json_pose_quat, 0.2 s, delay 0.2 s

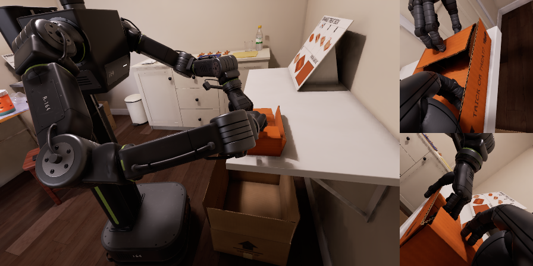R 544 -240 873, 29 38 -88, 24 86 45, 43, tips 13 13 104, 20 71 105, 5 67 104, -8 34 56, -17 33 50. L 524 -104 835, 0 2 -100, -45 89 2, 55, tips 14 -6 104, 20 -73 106, 4 -73 105, -8 -34 56, -17 -33 50. Base. Camera 462 -683 1169, -11 85 -52, 99 5 -13
{"right": {"position": [0.544, -0.240, 0.873], "rotation": [0.118, 0.151, 0.958, 0.215], "gripper": 0.043, "thumb": [0.013, 0.013, 0.104], "index": [0.020, 0.071, 0.105], "middle": [0.005, 0.067, 0.104], "ring": [-0.008, 0.034, 0.056], "little": [-0.017, 0.033, 0.050]}, "left": {"position": [0.524, -0.104, 0.835], "rotation": [0.002, -0.231, 0.973, 0.010], "gripper": 0.055, "thumb": [0.014, -0.006, 0.104], "index": [0.020, -0.073, 0.106], "middle": [0.004, -0.073, 0.105], "ring": [-0.008, -0.034, 0.056], "little": [-0.017, -0.033, 0.050]}, "base": [0.000, 0.000, 0.000]}

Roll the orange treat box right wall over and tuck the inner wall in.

{"right": {"position": [0.547, -0.240, 0.859], "rotation": [0.107, 0.142, 0.977, 0.114], "gripper": 0.022, "thumb": [0.013, 0.020, 0.104], "index": [0.020, 0.065, 0.105], "middle": [0.005, 0.063, 0.106], "ring": [-0.009, 0.034, 0.056]}, "left": {"position": [0.525, -0.103, 0.823], "rotation": [-0.008, -0.228, 0.973, 0.025], "gripper": 0.060, "thumb": [0.010, -0.007, 0.104], "index": [0.020, -0.071, 0.106], "middle": [0.005, -0.088, 0.107], "ring": [-0.009, -0.034, 0.055], "little": [-0.017, -0.033, 0.051]}}
